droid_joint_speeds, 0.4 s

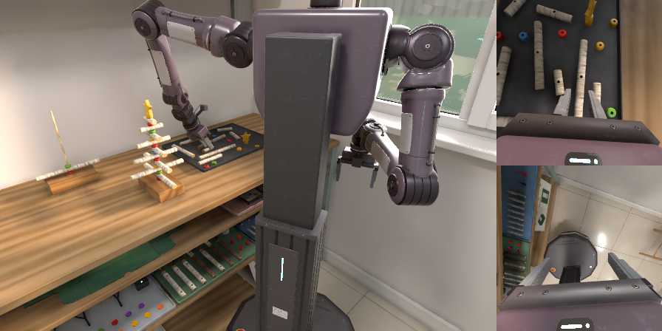R joints -21 8 -22 117 -8 -95 31, 308 -105 23, 0 0 -100, 0 -100 0, 110. L joints 18 106 -86 103 6 14 -108, 293 518 58, 46 -19 -86, -38 -93 0, 31. Torso joints 806. Base. Camera -751 -184 611, 80 39 -47, 43 -90 -1

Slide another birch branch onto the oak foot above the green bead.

[0.00, 0.00, 0.00, 0.00, 0.00, 0.00, 0.00, 0.00, 0.00, -0.05, 0.00, -0.03, 0.00, -0.02, -0.01, 0.72, 0.000, 0.000, 0.000, 0.000]
